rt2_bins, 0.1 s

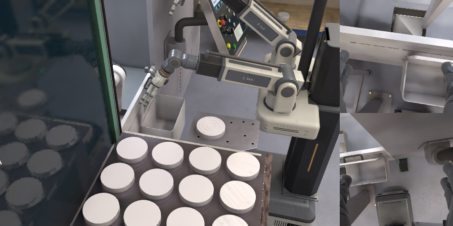R 638 -170 1220, 36 0 -93, -9 -99 -4, 126, tips 0 -75 146, 12 74 147, -12 74 147. L 672 275 975, 56 8 -83, 10 -99 -3, 126, tips 0 75 145, 12 -74 147, -12 -74 147. Camera 186 1605 2043, 21 -73 -65, -97 -26 -2

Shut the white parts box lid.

0 128 128 128 128 128 128 0 128 128 128 128 128 128 128 128 128 136 123 120 126 129 132 0 128 128 128 128 128 128 128 128 128
